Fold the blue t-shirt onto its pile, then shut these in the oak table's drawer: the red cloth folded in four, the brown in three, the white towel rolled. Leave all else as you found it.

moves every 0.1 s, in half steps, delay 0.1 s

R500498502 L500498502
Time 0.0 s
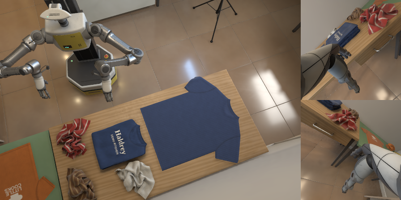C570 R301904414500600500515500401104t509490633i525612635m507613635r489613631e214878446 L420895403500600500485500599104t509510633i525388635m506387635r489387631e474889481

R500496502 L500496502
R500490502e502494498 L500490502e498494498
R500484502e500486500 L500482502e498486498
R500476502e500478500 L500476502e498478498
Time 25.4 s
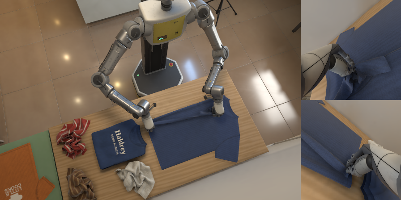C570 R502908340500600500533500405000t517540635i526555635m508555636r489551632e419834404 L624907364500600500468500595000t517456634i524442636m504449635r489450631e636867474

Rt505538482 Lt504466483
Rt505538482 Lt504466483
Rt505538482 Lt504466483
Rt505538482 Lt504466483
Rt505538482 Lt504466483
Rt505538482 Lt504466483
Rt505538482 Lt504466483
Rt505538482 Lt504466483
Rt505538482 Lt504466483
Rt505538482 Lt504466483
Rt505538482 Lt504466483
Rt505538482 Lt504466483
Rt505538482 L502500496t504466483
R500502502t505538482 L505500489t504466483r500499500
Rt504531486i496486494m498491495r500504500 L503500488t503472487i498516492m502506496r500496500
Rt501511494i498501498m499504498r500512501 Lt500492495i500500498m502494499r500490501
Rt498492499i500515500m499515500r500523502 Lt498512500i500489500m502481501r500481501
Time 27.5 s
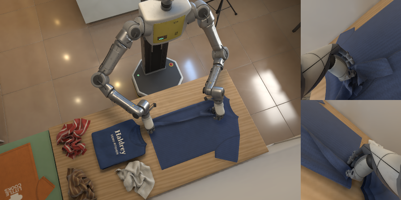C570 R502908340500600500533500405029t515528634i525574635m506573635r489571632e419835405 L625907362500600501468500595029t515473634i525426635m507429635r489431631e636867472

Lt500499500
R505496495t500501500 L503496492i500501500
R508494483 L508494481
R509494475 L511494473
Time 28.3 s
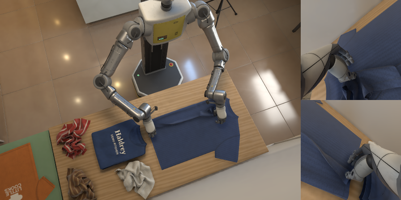C570 R505908333500600500533500405030t515528635i525574635m507574636r489574631e423835401 L627907355500600501468499595031t515473634i525426636m506426635r489426631e635864466

R505458489 L512460483m500498500
R503448492m500502500 L514448488
R505442493 L514448488t500501500
R505444493 L514448488
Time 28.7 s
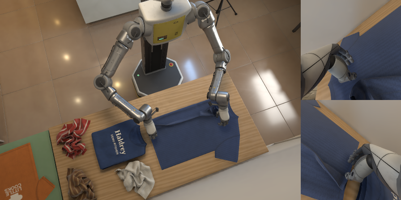C570 R506899329500600499533499405036t514525635i525577635m507577636r489577631e424830398 L630898350500600501468500595035t514475634i525423636m506424635r489423631e636858460

R505444491 L514448488
R506438487 L515440494e516468482
R508426485 L516428502e524466487
R508420483 L517420506
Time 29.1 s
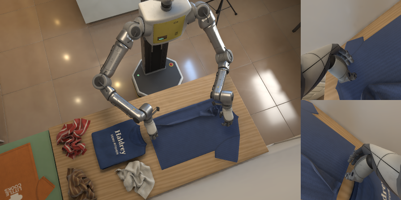C570 R507888326500600499533499405036t514525634i525577635m507577636r489577631e424825396 L633888347500600501468500595035t514475634i525423636m506424635r489423631e639854458

R508418483 L517418508
R505442489 L511442507
R502476496 L505476505
R500496500
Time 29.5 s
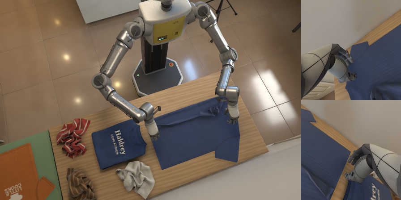C570 R508872323500600499533499405036t514525634i525577635m507577636r489577631e425818393 L636872348500600500468500595035t514475634i525423636m506424635r489423631e643848456

hold
hold
hold
R502496504
R502496504 L502498504
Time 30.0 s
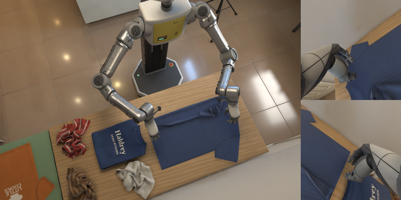C570 R508872322500600500533500405036t514525634i525577635m507577636r489577631e425818393 L636872348500600501468500595035t514475634i525423636m506424635r489423631e643848456

R502496504
hold
hold
R496514518t500502500m500499500e499516506 L493514523i500501500
R492532533t501506500i500496500m500495500r500496500 L485532543t501496500i500505500m500504500r500504500
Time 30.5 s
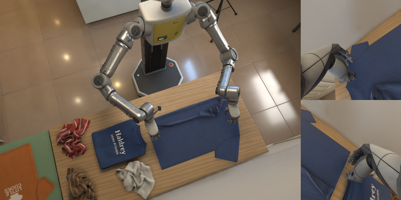C570 R508872323500600499533499405036t514525634i525577635m507577636r489577631e425818393 L636872349500600500468500595035t514475634i525423636m506424635r489423631e643848456

R489540539t501506500i500495500m500494500 L484540550m500505500r500505500
R489538539t501506500m500494500r500496500 L486538551t501496500i500505500
R490538537t501505500i500495500m500494500r500496500 L484540550t500501500i500501500m501500500r500503500
R492540535t501504500i500495500m500494500r500496500 L484542548t500494499i499504499m500501500
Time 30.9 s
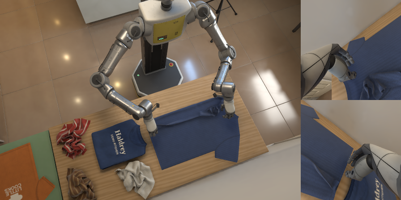C570 R506881331500600499533499405023t515532635i525572635m507570636r489573631e421822397 L632881360500600500468500595026t515471634i525428636m506428635r489428631e644855465

R492540537t501505500i500495500m500494500r500496500 L484540548t500501500i500501500
R490538537t501505500i500495500m500494500r500496500 L484540548m500501500
R490538537t501505500i500495500m500494500r500496500 L484540548t500494499i500504499m500503499
R492538535t501505500i500495500m500494500r500496500 L484540546t500500501i500499500m500501500
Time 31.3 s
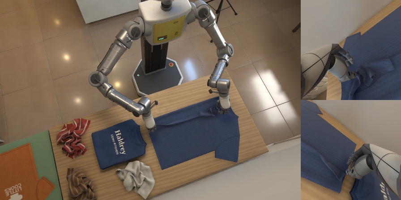C570 R504890338500600499533499405011t516537635i525566635m507563636r489568631e418825401 L629890370500600500468500595025t515471634i525430635m506429635r489429631e644862475

R492538529t501504500i500495500m500494500r500496500 L490542537t500499500i500501500e498520534
R493538525t501505500i500495500m500495499r500496500 L493544527t500502501i500497501e497516526
R495538522t501505500i500494500r500495500 L493544521m500499500e491516523
R496536520i499494500r500495500 L494542519i500499500e489516521
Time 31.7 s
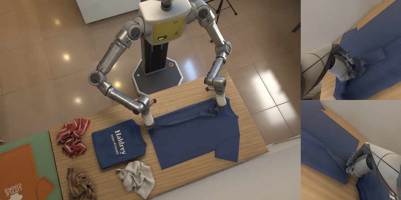C570 R502899344500600500533500405000t517543635i525560636m507556635r489563631e416829404 L626900377500600500468500595023t515469634i525430635m506430635r489429631e643867484

R497530512t500504499i499497499m500498500r500494500 L496534514e492512513
R500526502t501515494i498492496m499495498r500495500 L499524506e493506505
R502522496t502516494i498492496 L500518502e494504501
R502520498t501509497i499495498m500495499r500496500 L500518502
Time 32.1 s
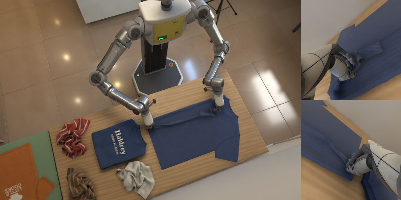C570 R502906346500600500533500405000t518547634i525557635m506554635r489556631e416833406 L625906379500600500468500595023t515469634i525430635m506429635r489429631e641870487

R500512500t502517493i498489496m500493498r500495500 L502510502
Rt503528485i497483492m499490495r500496500
Rt504531483i496482491m499490494
Rt503530485i494483492 L500500502t500498500i500501500m500501500r500501500
